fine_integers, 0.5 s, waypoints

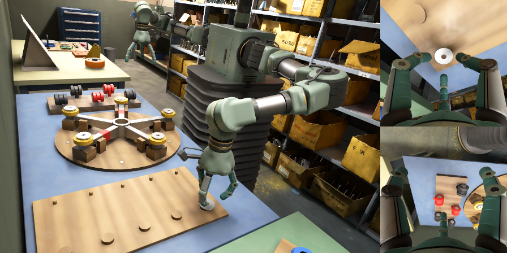R 365 -359 222, 0 0 -100, 29 96 0, 142, tips 0 -82 147, 71 41 147, -71 41 147. L 382 549 57, 0 0 -100, 14 -99 0, 56, tips 0 36 147, 31 -18 146, -31 -18 146. Base. Camera 710 1035 523, -40 -81 -42, -91 39 12
36456,-35858,22166,-4652,-31068,14,14210,0,-8183,14668,7069,4081,14674,-7070,4080,14674,38191,54905,5749,31309,2167,41,5603,0,3601,14655,3116,-1811,14647,-3136,-1765,14619,0,0,0

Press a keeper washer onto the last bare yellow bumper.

36449,-35858,22168,-4650,-31070,0,14210,0,-8180,14669,7067,4080,14675,-7068,4079,14675,38148,54757,5474,31328,2172,72,5615,0,3609,14652,3102,-1776,14641,-3152,-1753,14610,-3,4,1
